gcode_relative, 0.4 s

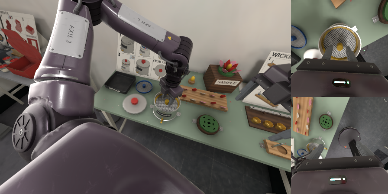R 413 -82 317, -1 0 -100, -64 -77 0, 110. L 454 187 107, 0 0 -100, -33 -94 0, 44. Camera 112 49 581, 47 40 -79, 64 -77 0

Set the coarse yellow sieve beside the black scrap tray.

T1 G91 G1 X0.5 Y0.1 Z-0.2
T2 G91 G1 X0.6 Y0.9 Z-14.9
